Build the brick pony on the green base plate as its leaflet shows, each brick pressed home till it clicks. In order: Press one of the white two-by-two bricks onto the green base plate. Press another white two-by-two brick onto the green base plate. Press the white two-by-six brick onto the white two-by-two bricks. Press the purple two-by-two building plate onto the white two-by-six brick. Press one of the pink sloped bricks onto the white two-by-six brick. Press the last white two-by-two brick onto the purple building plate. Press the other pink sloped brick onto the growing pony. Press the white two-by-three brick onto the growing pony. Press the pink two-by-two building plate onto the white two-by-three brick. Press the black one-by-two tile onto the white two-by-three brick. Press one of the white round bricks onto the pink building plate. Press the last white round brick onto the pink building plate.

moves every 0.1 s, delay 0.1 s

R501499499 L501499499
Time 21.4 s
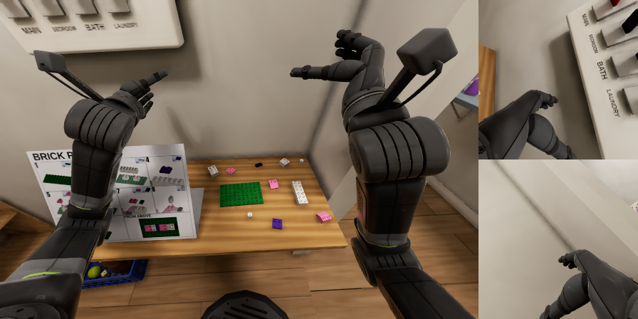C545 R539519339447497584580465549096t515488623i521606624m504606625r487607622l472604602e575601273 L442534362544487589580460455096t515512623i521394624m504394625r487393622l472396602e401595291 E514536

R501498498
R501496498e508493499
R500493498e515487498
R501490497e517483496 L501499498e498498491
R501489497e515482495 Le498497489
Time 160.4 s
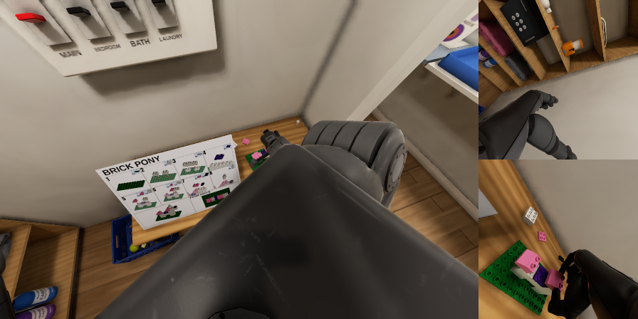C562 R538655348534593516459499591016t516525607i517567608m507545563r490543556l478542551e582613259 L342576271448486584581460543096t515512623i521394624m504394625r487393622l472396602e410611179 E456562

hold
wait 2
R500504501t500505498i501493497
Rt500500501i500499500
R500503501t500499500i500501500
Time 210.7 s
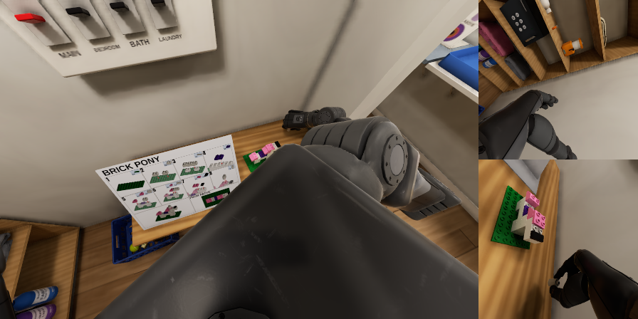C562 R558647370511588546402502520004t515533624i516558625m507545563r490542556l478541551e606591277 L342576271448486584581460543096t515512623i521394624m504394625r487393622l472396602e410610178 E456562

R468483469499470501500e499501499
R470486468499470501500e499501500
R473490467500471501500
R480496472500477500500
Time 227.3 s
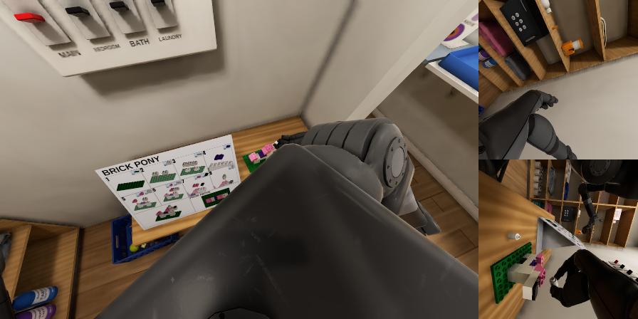C562 R543641345436554555429485432003t514534624i516559626m506544566r490541559l478541553e598600264 L342576271448486584581460543096t515512623i521394624m504394625r487393622l472396602e409610178 E456562

R512499511487520490500
R514501512484523490500
R514504511482524490500
R514505510481524491500e506492500
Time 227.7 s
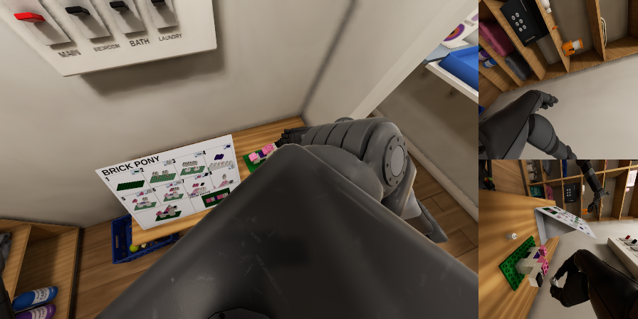C562 R549640349459571558412486455003t514534624i516559626m506544566r490541559l478541553e599598261 L342576271448486584581460543096t515512623i521394624m504394625r487393622l472396602e409610179 E456562

R512506508480524493500e501499501
R510506505480524496500e502498503
R509506502479524497500t502505499e506493505
R509506500478524499500e505494505
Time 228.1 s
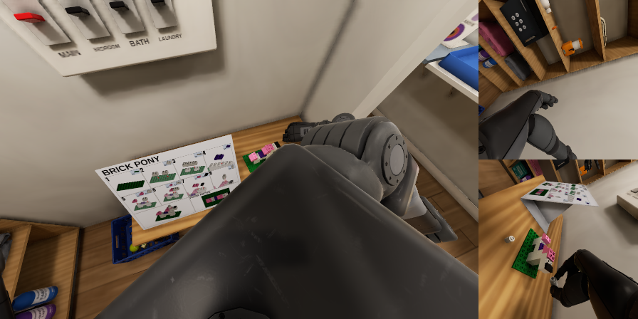C562 R555644352485589544401488492003t514534624i516559626m506544566r490541559l478541553e601596262 L342576271448486584581460543096t515512623i521394624m504394625r487393622l472396602e409610178 E456562

R507505498478523501500e496506502
R506506496478523503500e493510501
R505507494478523505500
R505508494479524506500
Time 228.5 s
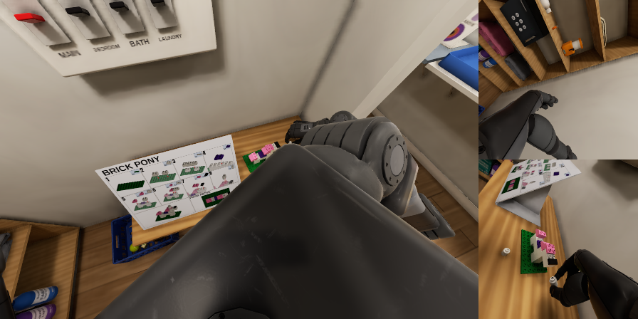C562 R559646351495598521404490525004t515533624i516559626m506544566r490541559l478541553e601597264 L342576271448486584581460543096t515512623i521394624m504394625r487393622l472396602e409611178 E456562

R504509495480523508500
R505511496480523510500
R505512497481523512500
R505514498483523513500
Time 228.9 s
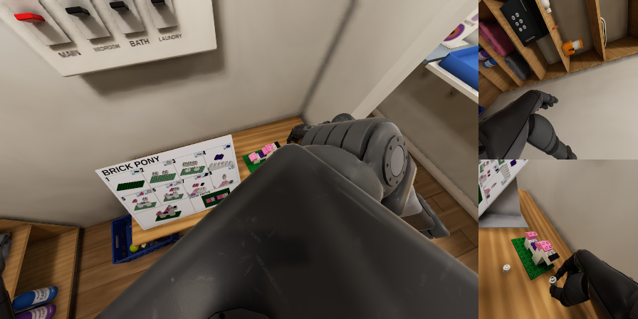C562 R561651347484598490422493562004t515533624i516559626m506544566r490541559l478541553e600598264 L342576271448486584581460543096t515512623i521394624m504394625r487393622l472396602e409610178 E456562

R505515499484523514500t500506498
R506520499486522514500
R506523500488519514500
R504524500492514510500
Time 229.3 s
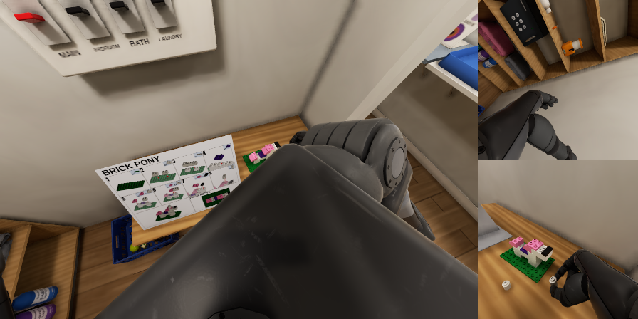C562 R563656345462590477444497583004t515533624i516559626m506544566r490541559l478541553e596602262 L342576271448486584581460543096t515512623i521394624m504394625r487393622l472396602e409610178 E456562

R501521500496508506500
R500513500
hold
R499500501500501499500
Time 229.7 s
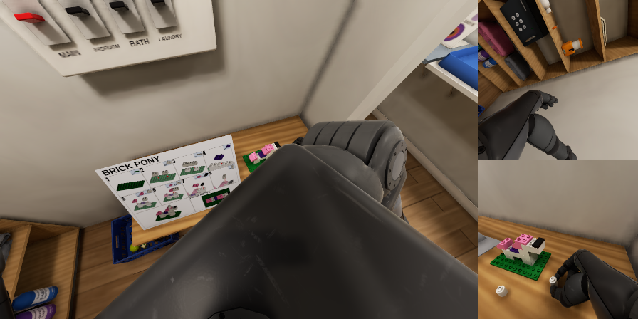C562 R564666345446581477460499592003t514533624i516559626m506544566r490541559l478541553e591607262 L342576271448486584581460543096t515512623i521394624m504394625r487393622l472396602e409610178 E456562

hold
R499499500500500500500
R500499500
hold
